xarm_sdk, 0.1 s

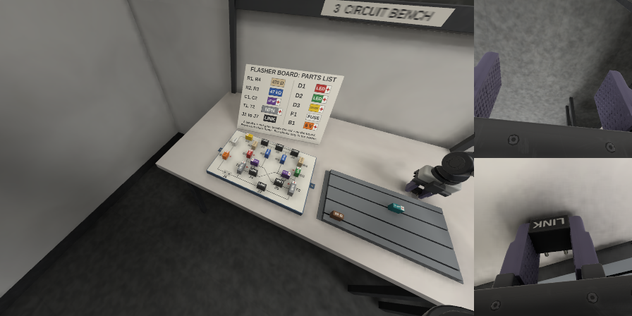R 189 -770 -2, 0 0 -100, -92 -39 0, 32. L 526 452 263, 0 0 -100, 64 -77 0, 94. Base. Head -25 52. Camera 228 -32 550, 56 -26 -79, -42 -91 0
right.set_servo_cartesian([189.2, -770.0, -1.8, 179.9, -0.3, -66.7])
right.set_gripper_position(288)
left.set_servo_cartesian([525.9, 452.2, 263.4, 179.9, -0.2, 39.8])
left.set_gripper_position(850)
base.move(0.0, 0.0, 0.0)
head.move(-24.9, 51.9)

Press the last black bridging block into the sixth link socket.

right.set_servo_cartesian([188.7, -768.7, 21.2, 179.9, -0.3, -66.8])
right.set_gripper_position(2)
left.set_servo_cartesian([525.8, 452.1, 263.7, 179.9, -0.2, 39.8])
base.move(0.1, 0.0, 0.0)
